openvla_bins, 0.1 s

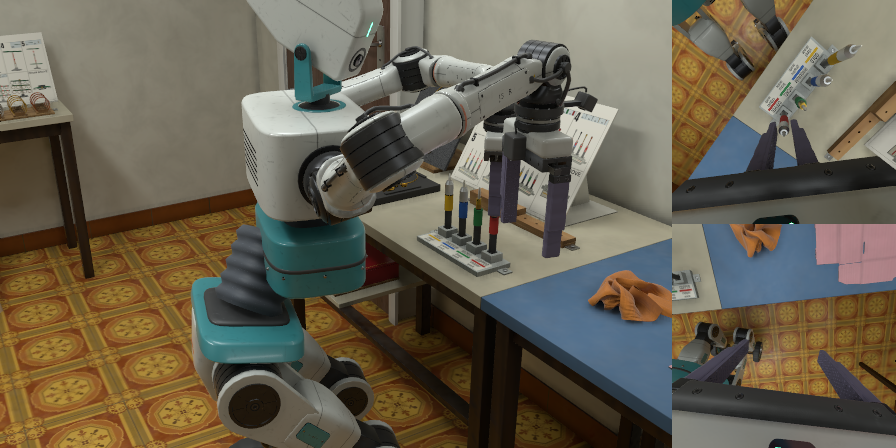R 299 11 1188, 2 92 39, 25 37 -90, 128. L 328 -36 1583, 3 92 39, 25 -38 89, 26. Base. Camera 718, -2 -92 -39

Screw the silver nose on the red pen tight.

128 128 128 128 128 128 255 128 128 128 127 91 113 52 128 128 128
